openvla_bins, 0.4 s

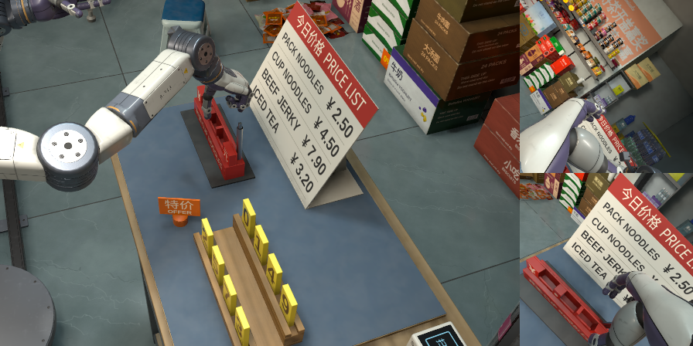R -82 -145 1339, -15 69 71, 83 -30 47, 65, tips 15 6 124, 23 86 125, 6 88 125, -10 40 66, -21 39 60. L -347 -366 1235, 91 26 -33, -41 69 -59, 96, tips 15 12 123, 21 -106 124, 4 -106 125, -13 -107 122, -28 -104 102. Camera 1069, 5 -67 -74

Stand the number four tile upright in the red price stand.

150 177 76 149 144 126 96 128 136 128 128 122 128 128 119 128 128 128 128 128 128 128 128 128 128 128 128 128 255 128 128 128 128 128 128 128 128 128 128 128 128 128 128 128
